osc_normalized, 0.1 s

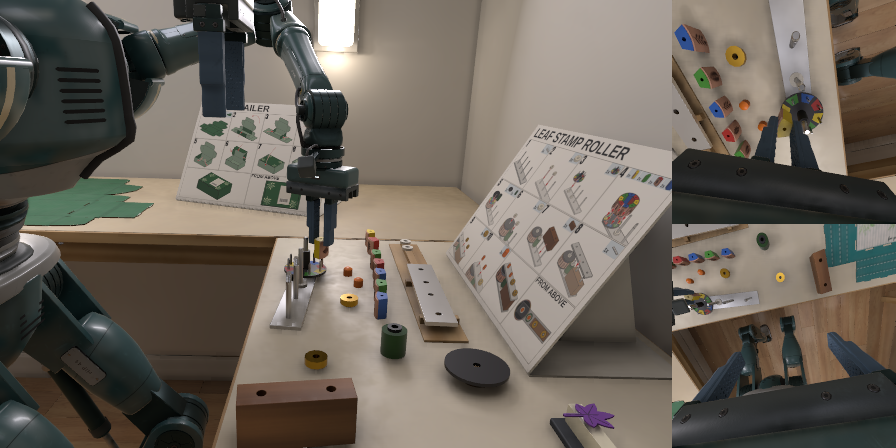R 317 -153 305, 0 0 -100, 0 -100 0, 110. L 425 101 77, 1 0 -100, -86 50 -1, 17. Base. Camera 410 -676 328, 5 96 -28, 100 -4 3

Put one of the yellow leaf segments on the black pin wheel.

[0.000, 0.000, 0.000, 0.000, 0.000, 0.000, -1.00, 0.000, 0.000, -0.014, 0.000, 0.000, 0.000, 0.73, 0.000, 0.000, 0.000]
